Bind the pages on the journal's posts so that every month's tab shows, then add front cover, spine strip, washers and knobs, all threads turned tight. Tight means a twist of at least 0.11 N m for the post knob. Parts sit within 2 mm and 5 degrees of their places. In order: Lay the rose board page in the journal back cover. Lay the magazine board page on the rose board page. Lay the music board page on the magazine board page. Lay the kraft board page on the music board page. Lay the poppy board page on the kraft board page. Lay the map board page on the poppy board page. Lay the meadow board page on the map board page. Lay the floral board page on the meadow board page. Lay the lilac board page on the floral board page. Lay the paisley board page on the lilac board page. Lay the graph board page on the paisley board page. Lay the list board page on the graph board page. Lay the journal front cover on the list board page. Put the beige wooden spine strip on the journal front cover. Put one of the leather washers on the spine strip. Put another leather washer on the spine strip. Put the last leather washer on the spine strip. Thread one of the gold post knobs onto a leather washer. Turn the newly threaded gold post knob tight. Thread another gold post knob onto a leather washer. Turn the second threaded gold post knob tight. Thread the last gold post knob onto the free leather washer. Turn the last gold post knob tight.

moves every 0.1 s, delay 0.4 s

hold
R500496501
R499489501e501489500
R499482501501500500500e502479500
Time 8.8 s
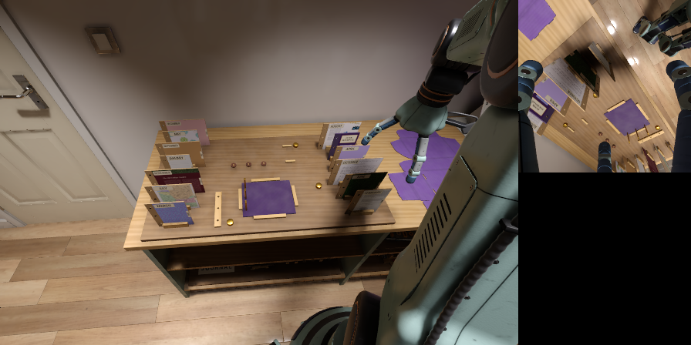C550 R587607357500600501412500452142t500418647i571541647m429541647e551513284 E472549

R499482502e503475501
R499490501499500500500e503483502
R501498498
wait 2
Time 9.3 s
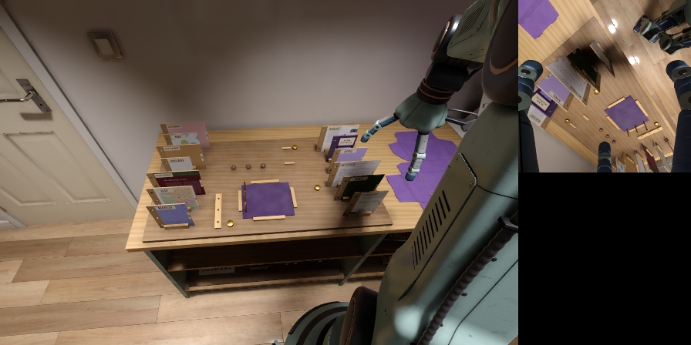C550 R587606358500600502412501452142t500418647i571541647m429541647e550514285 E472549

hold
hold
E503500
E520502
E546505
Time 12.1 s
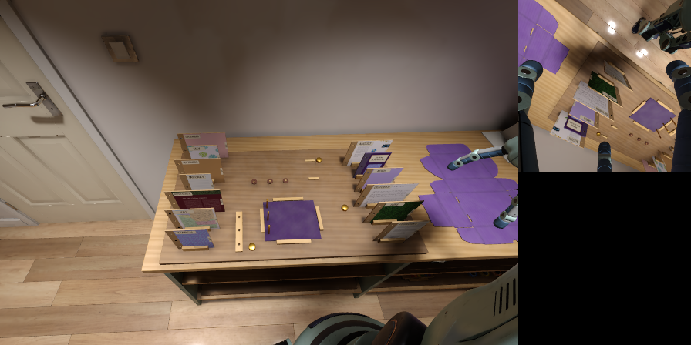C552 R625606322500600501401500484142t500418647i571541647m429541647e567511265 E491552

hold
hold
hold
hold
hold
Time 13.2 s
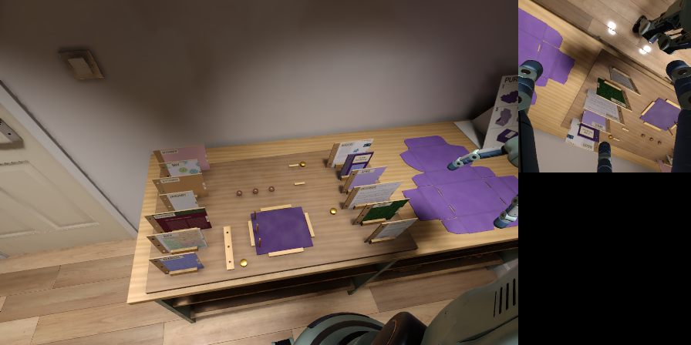C552 R625606322500600501401500484142t500418647i571541647m429541647e567511266 E491552

Rt500569473i464483502m534480502
Rt500536479
hold
Rt500499501i496497497m505497497
Rt500489508i491492486m507496487
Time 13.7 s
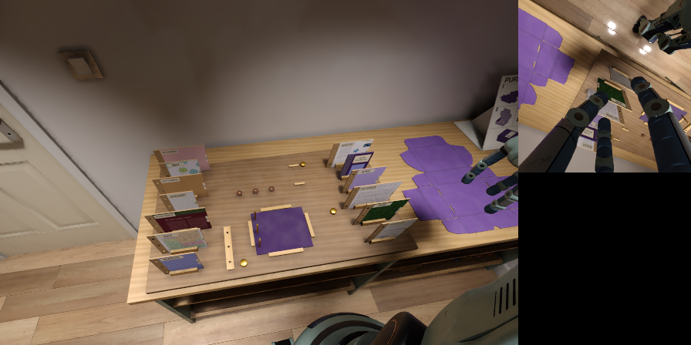C552 R625606322500600501401500484038t500511646i528521657m470517657e567511266 E491552

Rt500476513i497494468m506497469
Rt500475512i505499458m498502459
Ri507502470m496503468
Rt500487506i503504483m497504483
Rt500491503i503502493m497503493
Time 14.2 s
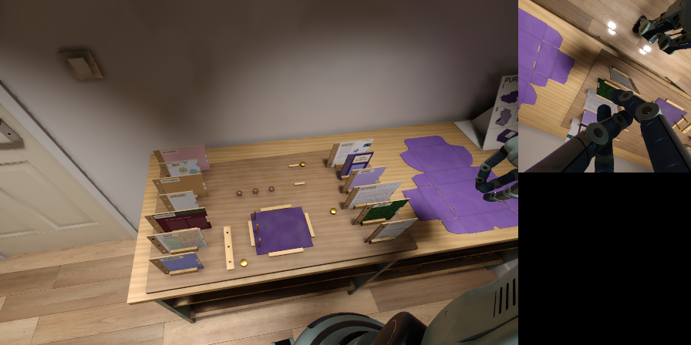C552 R625606322500600501401500484017t500525637i508508648m488506648e567511266 E491552

Rt500495501
R499499500i501501497m499501497
R494495504501497499500
R486490508502493498500
R472495515502490498500
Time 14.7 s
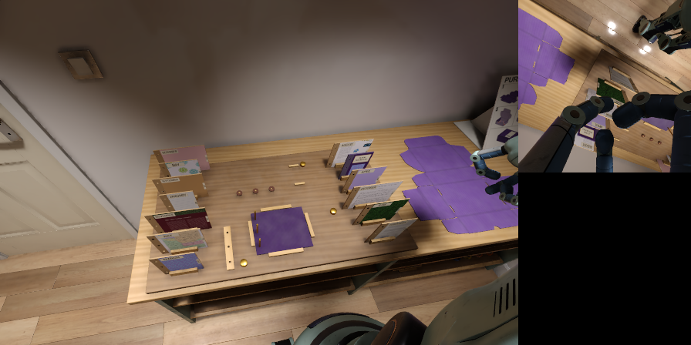C552 R625606322500600501401500484009t500502646i516509610m484509610e567511266 E491552

R460504522503488499500
R454508526503487499500
R453509526504488500500
R453509526504489500500
R453509525504490500500
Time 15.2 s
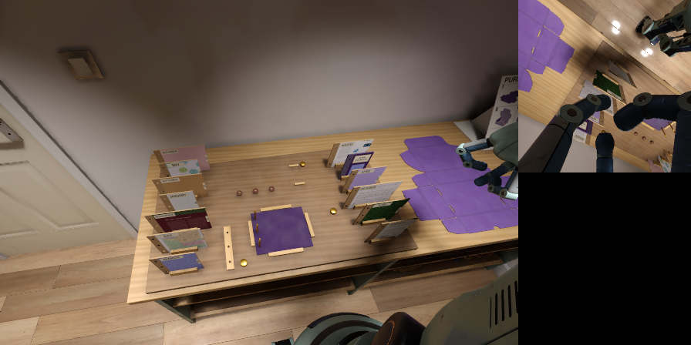C552 R616604327502600504404503473009t500500647i516510608m484510608e563510264 E491552

R452509525504490501500
R452509524504490501500
R453509524504490501500
R453509524504491501500
R452510523504491500500
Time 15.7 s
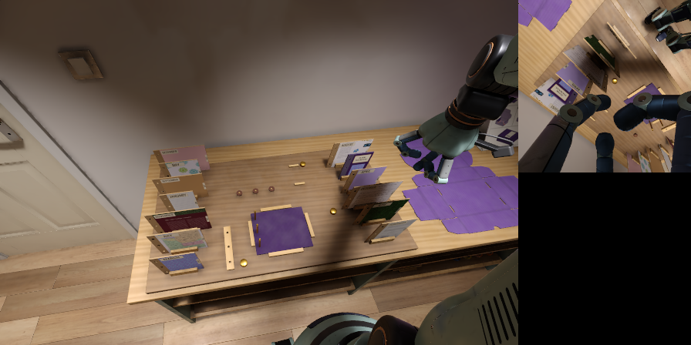C552 R590609341502599510411507454009t500500646i516510608m484510608e557510263 E491552

R452509523504491500500
R452509522504490501500
R452510522504490501500
R452510522504491501500
R451510522505491501500
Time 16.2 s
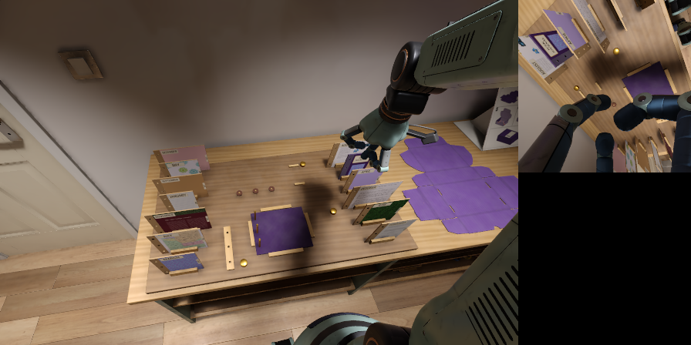C552 R564614353500599517421511440009t500500646i516510608m484510608e554510267 E491552

R452510521505491500500
R452510520504491500500
R451510521505491501500
R451510520505491501500
R452510519505491501500
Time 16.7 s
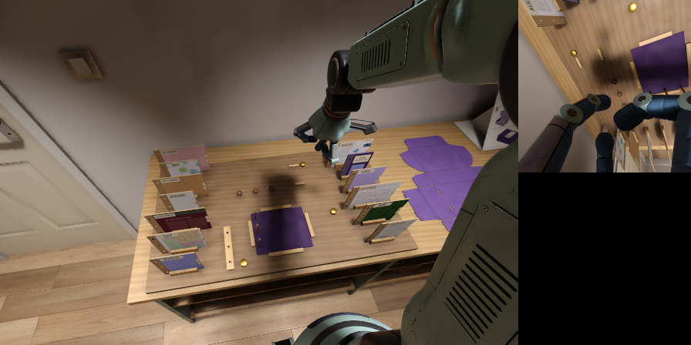C552 R538619365497597524433515428009t500500647i516510608m484510608e550513275 E491552

R452510519505490500500
R452511519505490500500
R451511519505491501500
R451511518505491501500
R451511517506491500500
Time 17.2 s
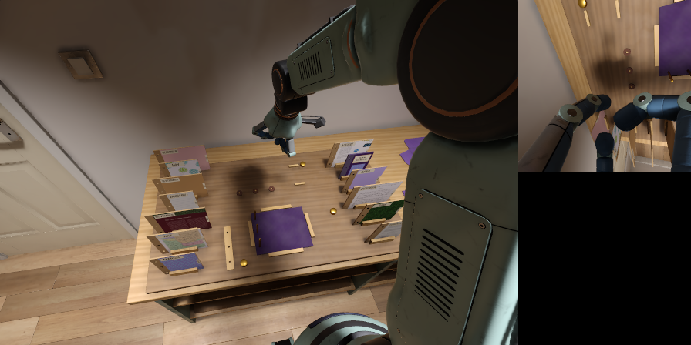C552 R511624376492595530446522419009t500500647i516510608m484510608e541518286 E491552

R451511517506491500500
R450512517506491501500
R450512516506491501500
R450513516507490500500
R450513516507490500500
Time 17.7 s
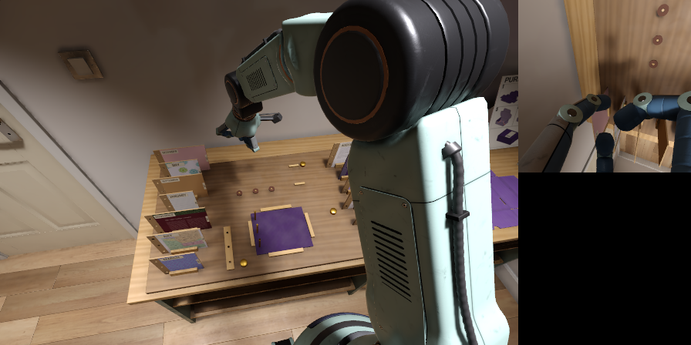C552 R484630386487592537461530413009t500500647i516510608m484510608e529527296 E491552

R451513515507490501500
R452514515508490501500
R451516515509490500500
R453517514509489499500
R456519513509488499500
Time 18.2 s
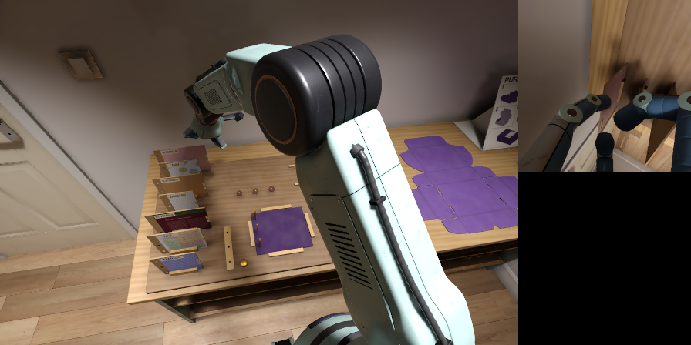C552 R457637394480588544476539411009t500500647i516510608m484510608e516539304 E491552

R470523510508490499500
R486524505505494499500
R497516502
hold
R501500501
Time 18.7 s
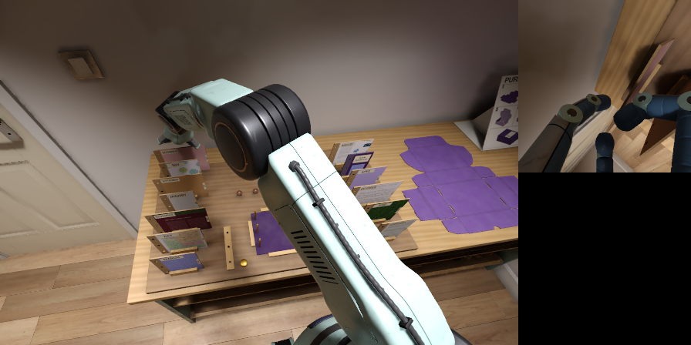C552 R432646401472581552495553415009t500500647i516510608m484510608e502557309 E491552

hold
Rt500502498
Rt500491501
Rt500486503
Rt500486503
Rt500486502
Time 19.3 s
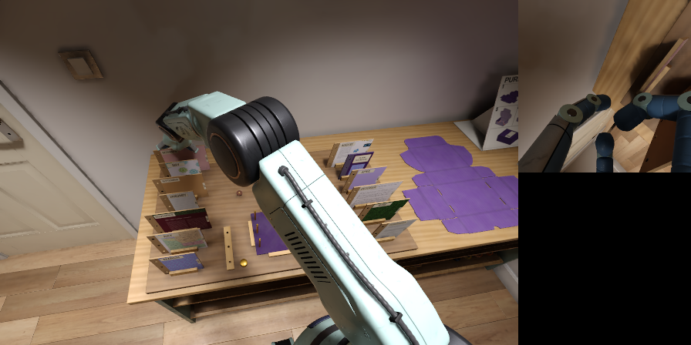C552 R430651402470579553498555417009t500500646i516510608m484510608e499562311 E491552

Rt500486501
Rt500488500
Rt500494499
Rt500500498
Rt500503498
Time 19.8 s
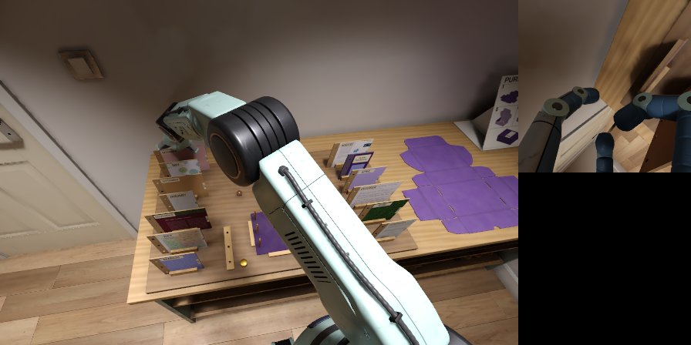C552 R430651402470579553498555417021t500482649i516510608m484510608e499562311 E491552

Rt500504497
Rt500504497
Rt500504497
R499501499t500504497
R497507496t500504497
R495516492t500504497
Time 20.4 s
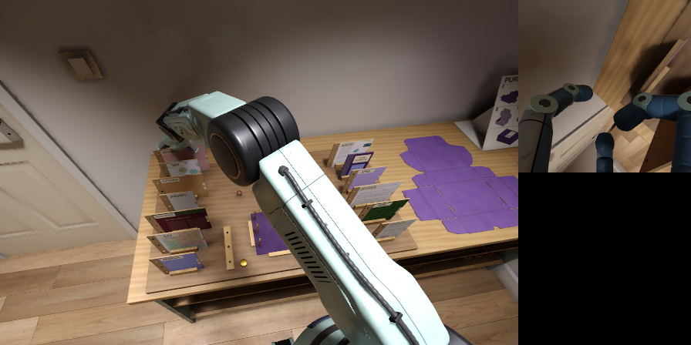C552 R430651402470579553498555417025t500476647i516510608m484510608e499562311 E491552

R496519493
R498517498
R499514503
R500510506
R500506505t500499501
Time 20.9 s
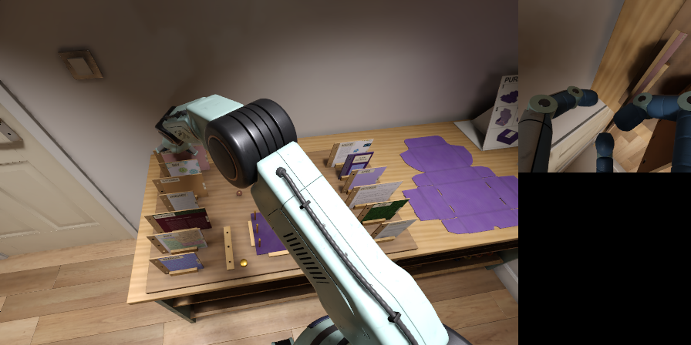C552 R428655401470579553498555417020t500483642i516510608m484510608e498564311 E491552

hold
hold
hold
hold
Rt500517497
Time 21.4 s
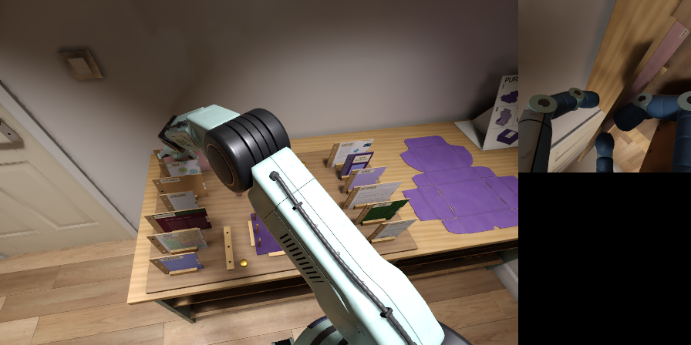C552 R428661402470579553498555417019t500484641i516510608m484510608e497568312 E491552

Rt500523490
Rt500525485
Rt500523483
Rt500520481
Rt500520480
